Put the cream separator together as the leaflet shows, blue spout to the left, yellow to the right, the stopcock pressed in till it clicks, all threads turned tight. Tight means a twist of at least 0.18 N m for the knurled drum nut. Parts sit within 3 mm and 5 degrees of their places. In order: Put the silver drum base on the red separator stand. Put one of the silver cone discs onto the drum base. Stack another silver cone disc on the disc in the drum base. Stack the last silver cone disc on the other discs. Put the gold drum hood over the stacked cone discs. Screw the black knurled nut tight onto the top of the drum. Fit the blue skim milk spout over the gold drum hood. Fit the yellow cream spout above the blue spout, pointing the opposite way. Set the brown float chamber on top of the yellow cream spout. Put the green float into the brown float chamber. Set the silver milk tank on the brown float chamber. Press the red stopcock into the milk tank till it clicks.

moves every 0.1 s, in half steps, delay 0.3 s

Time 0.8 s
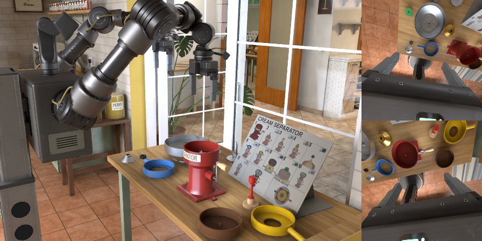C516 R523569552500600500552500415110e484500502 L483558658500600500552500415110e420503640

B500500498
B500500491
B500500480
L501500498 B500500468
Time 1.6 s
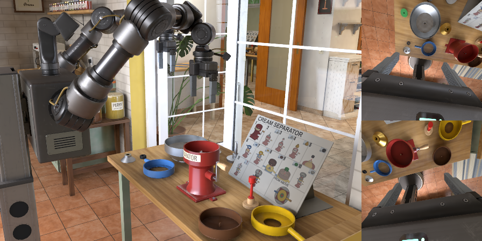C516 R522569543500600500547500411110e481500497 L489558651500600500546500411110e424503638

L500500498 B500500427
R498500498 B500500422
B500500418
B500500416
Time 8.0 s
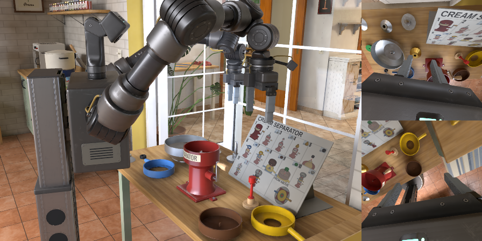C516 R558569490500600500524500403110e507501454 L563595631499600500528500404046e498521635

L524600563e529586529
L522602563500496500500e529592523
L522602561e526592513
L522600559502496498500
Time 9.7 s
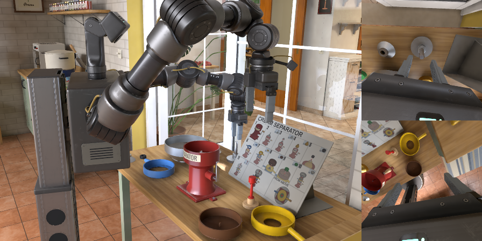C516 R558569490500600500524500403110e507501454 L573645658500600500534500406046e511563642

L500538500
L500528500
L500520500
hold
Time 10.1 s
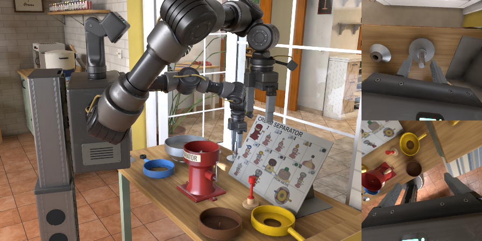C516 R558569491500600500524500403110e507501454 L573654658500600500534500406046e511570641

hold
hold
hold
L500500500500500500460
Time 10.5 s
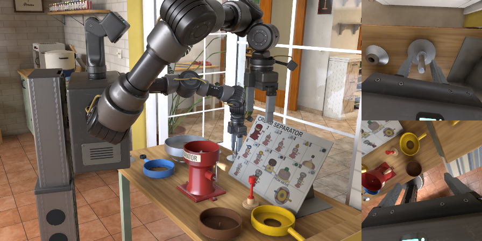C516 R558569491500600500524500403110e507501454 L573657658500600500534500406046e512572641

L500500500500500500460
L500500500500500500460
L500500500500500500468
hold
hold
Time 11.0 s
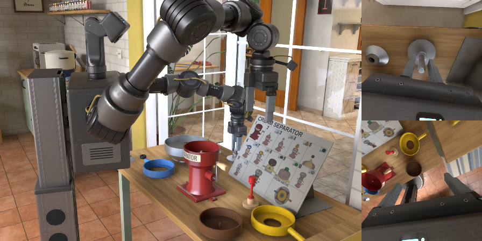C516 R558569491500600500524500403110e507501454 L573657658500600500534500406025e512572641

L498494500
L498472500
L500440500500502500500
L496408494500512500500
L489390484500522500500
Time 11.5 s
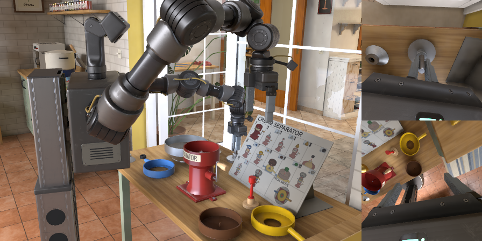C516 R558569491500600500524500403110e507501454 L573657658500600500534500406015e511571641

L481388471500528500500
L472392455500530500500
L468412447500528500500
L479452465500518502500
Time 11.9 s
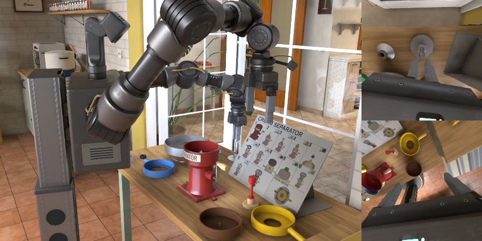C516 R558569490500600500524500403110e507501454 L572641657500600500527500404012e510560643

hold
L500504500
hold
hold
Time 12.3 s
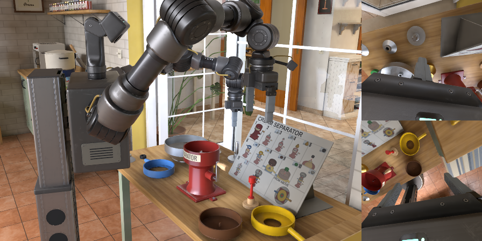C516 R558569490500600500524500403110e507501454 L567624648501600500509500400000e504543647

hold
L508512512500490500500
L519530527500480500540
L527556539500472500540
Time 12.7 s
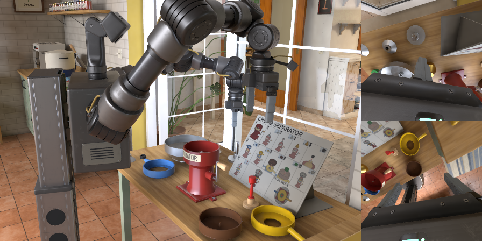C516 R558569491500600500524500403110e507501454 L567624648500600500509500400000e505544647

L529572541500468500540
L523568533500470498534
L517552523500476498500
L508532514500484498500
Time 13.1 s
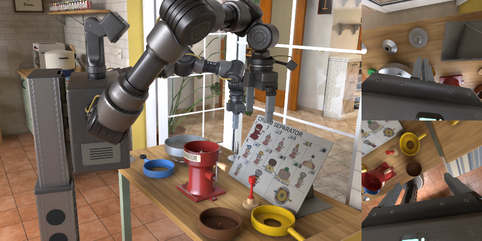C516 R558569490500600500524500403110e507501454 L570630653500600500520500402012e508551644

L504518506
L502506502502498500500
hold
hold
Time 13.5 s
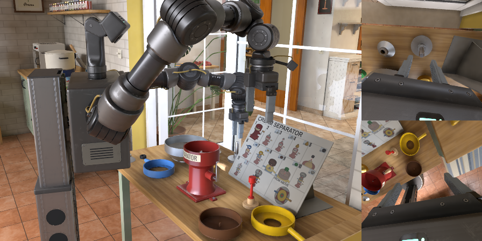C516 R558569491500600500524500403110e507501454 L574641658500600499536500407046e512564639

hold
hold
L500526502
L500552502
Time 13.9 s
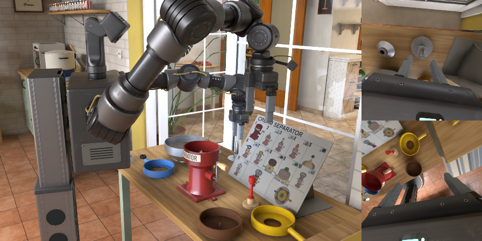C516 R558569490500600500524500403110e507501454 L574642658500600500537500407046e512565638

L500568500
L502558500
L502544500
L500528500
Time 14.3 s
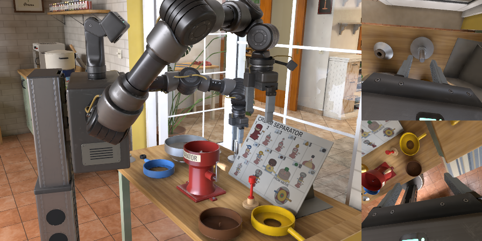C516 R558569490500600500524500403110e507501454 L574648658500600500537500407046e512569638

L500514500
hold
hold
hold
